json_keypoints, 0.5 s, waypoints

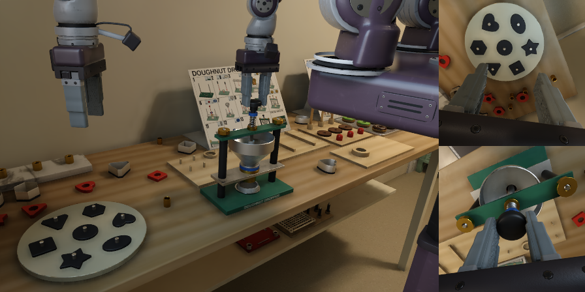R 326 82 266, 0 0 -100, 41 91 0, 36. L 403 476 290, 0 0 -100, -65 76 0, 60. Base. Camera -169 740 480, 63 -68 -38, -72 -69 3
{"right": {"points": [326.1, 81.9, 386.2, 314.8, 56.7, 266.1, 337.7, 107.6, 266.3]}, "left": {"points": [403.8, 475.7, 410.5, 377.7, 506.6, 290.6, 429.3, 445.5, 290.3]}, "base": [0.0, 0.0, 0.000]}

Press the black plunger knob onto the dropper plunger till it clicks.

{"right": {"points": [325.3, 81.8, 382.2, 316.1, 60.8, 262.1, 335.1, 103.1, 262.3]}, "left": {"points": [403.9, 476.0, 409.9, 377.8, 506.9, 290.1, 429.4, 445.8, 289.8]}, "base": [0.8, -0.7, 0.001]}
